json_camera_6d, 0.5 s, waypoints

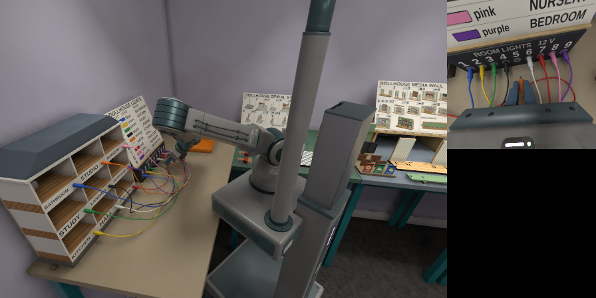R -287 65 1072, -65 56 52, 27 -47 84, 10. Base. Camera 1426, 2 -87 -49
{"arm": {"position": [-0.287, 0.065, 1.072], "rotation": [-0.710, -0.687, -0.153, 0.269, -0.466, 0.843], "gripper": 0.010}, "base": [0.000, 0.000, 0.000]}

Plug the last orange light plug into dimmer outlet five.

{"arm": {"position": [-0.300, 0.070, 1.076], "rotation": [-0.695, -0.676, -0.247, 0.159, -0.479, 0.863], "gripper": 0.000}, "base": [0.000, 0.000, 0.000]}
